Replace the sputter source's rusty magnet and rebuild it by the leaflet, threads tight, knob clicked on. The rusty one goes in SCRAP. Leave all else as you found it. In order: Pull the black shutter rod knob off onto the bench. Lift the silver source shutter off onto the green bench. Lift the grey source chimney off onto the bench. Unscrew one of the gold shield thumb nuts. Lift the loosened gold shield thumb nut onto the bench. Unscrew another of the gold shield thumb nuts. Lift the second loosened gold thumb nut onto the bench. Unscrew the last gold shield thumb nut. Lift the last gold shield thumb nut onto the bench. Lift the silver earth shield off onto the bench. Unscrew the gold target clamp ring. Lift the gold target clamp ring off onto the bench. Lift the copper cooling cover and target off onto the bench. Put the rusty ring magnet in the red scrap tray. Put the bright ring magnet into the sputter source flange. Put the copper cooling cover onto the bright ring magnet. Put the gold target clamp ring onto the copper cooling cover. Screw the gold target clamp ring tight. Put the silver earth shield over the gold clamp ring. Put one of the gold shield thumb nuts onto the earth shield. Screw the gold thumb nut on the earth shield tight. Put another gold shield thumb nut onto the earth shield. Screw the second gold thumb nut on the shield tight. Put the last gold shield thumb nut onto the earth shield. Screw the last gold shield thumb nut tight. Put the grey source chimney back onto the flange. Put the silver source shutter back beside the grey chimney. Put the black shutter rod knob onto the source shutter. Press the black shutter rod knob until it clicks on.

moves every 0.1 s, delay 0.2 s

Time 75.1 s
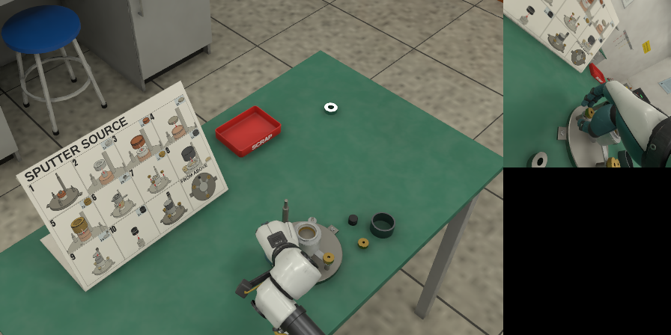C547 R511772445509594534461472588028t515526624i524566625m506571626r490540566l479539560e559749342

R522498506m500501500
R521500510t494500500i500501500
R516504503
R509508492t493508499
R502506488t498504499
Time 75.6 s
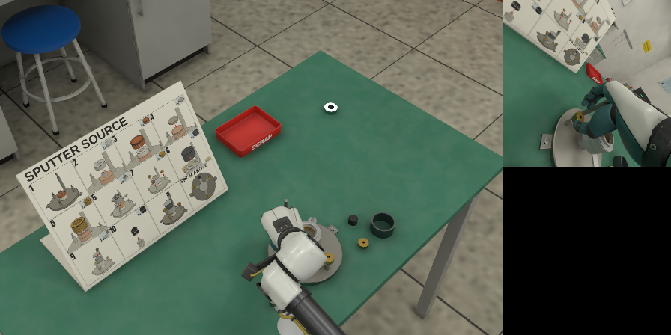C547 R516770452509594534461472588034t519519625i524568625m507568625r490540566l479539560e563747349

Rt500501500
hold
Rt501499500
Rt501499500
hold
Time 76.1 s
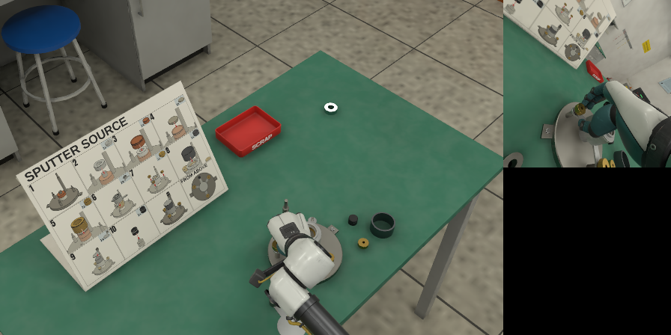C547 R518772450509594534461472588027t514526624i524568625m507568625r490540566l479539560e566748346

hold
hold
R504499491
R505500484
R497500488
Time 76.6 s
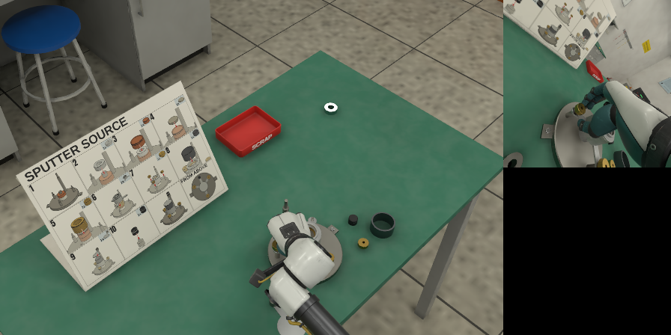C547 R518772450509594534461472588028t515525624i524568625m507569625r490540566l479539560e566748346

R486500494i500492499
R480499491i500488498
R480498487i499489498
R482494502i499492498m500495499
R488490521i500499500m500492499
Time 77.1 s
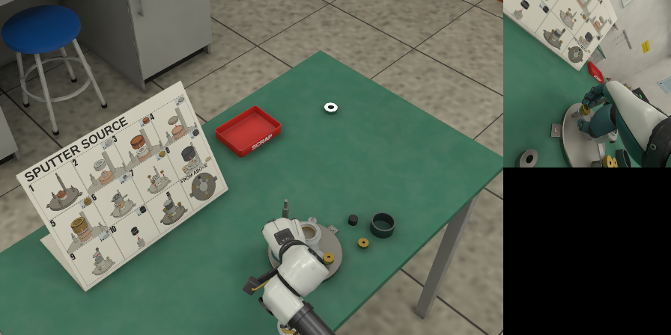C547 R514773446509593535461471588031t515525624i524569625m506575626r490540566l479539560e564750343

R501490520i500503501
R513495507i500504501m500499500
R518498505t498503500m500501500
R517499508t495504499
R517504494t493507499
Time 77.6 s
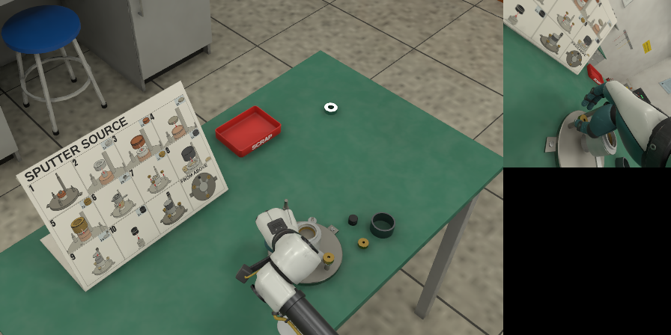C547 R513770451508594534461472588030t520522625i523568625m506567625r490540566l479539560e560747347

R514509477t495509499
R502508478t499504500
R487501491t501500500
R479500490t502498500i500491499
R479499486i500490499
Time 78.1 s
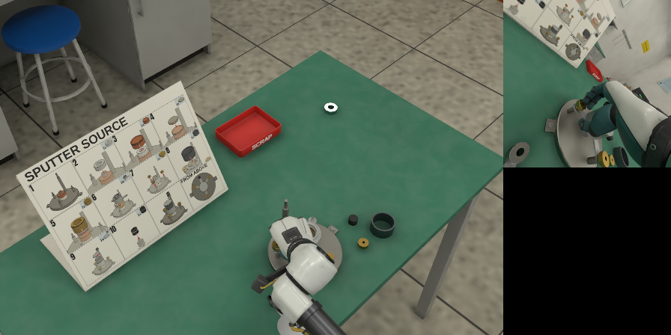C547 R519773447509593535461471588030t513527624i523576626m506568625r490540566l479539560e567750343

R485496496i500492499
R492494510499501500500i500499500m500491498
R499494513497507502500i500502500m500493498
R502497507494512505500m500498499
R503498502492515505500m500501500
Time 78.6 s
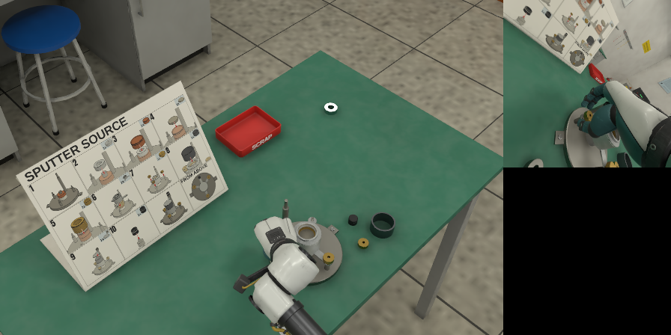C547 R511772447509594533462472588026t515525624i524566625m506568625r490540566l479539560e559749343

R503497501491516505500i500501500
R503497501491516505500
R504498501492516505500
R505498501492516505500
R504498501492516505500t500505500i500495500m500496500
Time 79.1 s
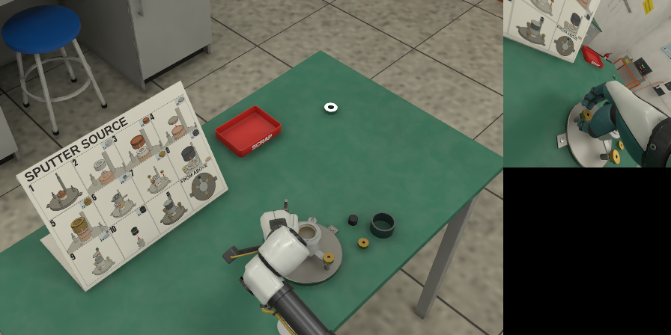C547 R513772449507598516491484598028t515525624i524568625m506568625r490540566l479539560e554745349

R504498501491516505500
R504498500492515504500i500495500m500496500
R503497500495510503500t500504500i500495500m500495500
R501498499t500499500i500495500m500501500
Rt500505499i500498499m500498499l500500499
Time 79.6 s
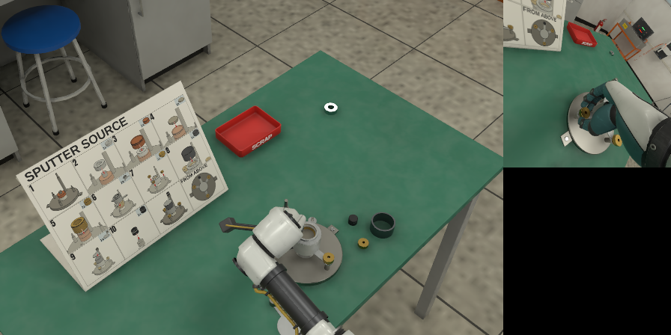C547 R515772449500600501519499598019t515529624i524563625m506565625r490540566l479539560e550740356

Rt501512496i499496498m500495498r500500497l500500498
Rl501500497
Rr500500497
Rt500510497i499494498m499494497r500500497l501501497
Rr500500497
